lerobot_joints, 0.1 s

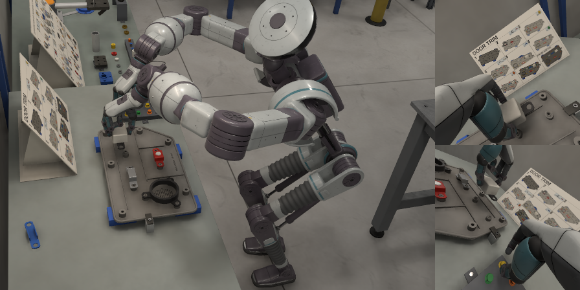R joints 114 57 -73 120 70 -66 30, 702 -137 63, 0 0 -100, 82 58 0, 14, tips 21 34 153, 23 81 154, 8 55 93. L joints -24 138 67 118 70 -73 87, 733 109 137, -1 0 -100, -99 -13 0, 30, tips 21 -23 153, 22 -90 155, 8 -56 78. Torso joints 281. Base. Camera 717 1616 1348, -17 -75 -64, -98 14 10
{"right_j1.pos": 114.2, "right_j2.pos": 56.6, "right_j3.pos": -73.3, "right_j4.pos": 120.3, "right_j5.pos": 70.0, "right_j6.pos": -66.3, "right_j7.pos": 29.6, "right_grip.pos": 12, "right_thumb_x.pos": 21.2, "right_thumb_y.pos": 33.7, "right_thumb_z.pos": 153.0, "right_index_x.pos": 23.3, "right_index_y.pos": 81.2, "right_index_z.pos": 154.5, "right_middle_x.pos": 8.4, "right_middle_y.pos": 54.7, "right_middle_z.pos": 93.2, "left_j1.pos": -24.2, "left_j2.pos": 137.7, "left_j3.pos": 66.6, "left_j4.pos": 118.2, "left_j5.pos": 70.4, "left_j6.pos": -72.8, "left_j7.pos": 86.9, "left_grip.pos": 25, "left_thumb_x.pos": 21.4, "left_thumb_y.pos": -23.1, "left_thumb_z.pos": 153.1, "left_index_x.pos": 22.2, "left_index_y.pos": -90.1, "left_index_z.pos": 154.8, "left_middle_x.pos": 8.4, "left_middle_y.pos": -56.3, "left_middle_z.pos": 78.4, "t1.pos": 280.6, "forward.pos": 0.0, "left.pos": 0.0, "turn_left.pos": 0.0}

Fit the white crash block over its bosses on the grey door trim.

{"right_j1.pos": 114.2, "right_j2.pos": 56.5, "right_j3.pos": -73.4, "right_j4.pos": 120.3, "right_j5.pos": 69.9, "right_j6.pos": -66.3, "right_j7.pos": 29.6, "right_grip.pos": 12, "right_thumb_x.pos": 21.1, "right_thumb_y.pos": 33.9, "right_thumb_z.pos": 152.8, "right_index_x.pos": 23.2, "right_index_y.pos": 81.6, "right_index_z.pos": 154.6, "right_middle_x.pos": 8.4, "right_middle_y.pos": 54.7, "right_middle_z.pos": 93.2, "left_j1.pos": -25.7, "left_j2.pos": 140.9, "left_j3.pos": 66.8, "left_j4.pos": 119.2, "left_j5.pos": 69.2, "left_j6.pos": -73.5, "left_j7.pos": 91.4, "left_grip.pos": 12, "left_thumb_x.pos": 22.3, "left_thumb_y.pos": -35.1, "left_thumb_z.pos": 151.3, "left_index_x.pos": 23.9, "left_index_y.pos": -77.4, "left_index_z.pos": 152.4, "left_middle_x.pos": 8.5, "left_middle_y.pos": -56.3, "left_middle_z.pos": 78.3, "t1.pos": 281.1, "forward.pos": 0.1, "left.pos": 0.1, "turn_left.pos": 0.0}
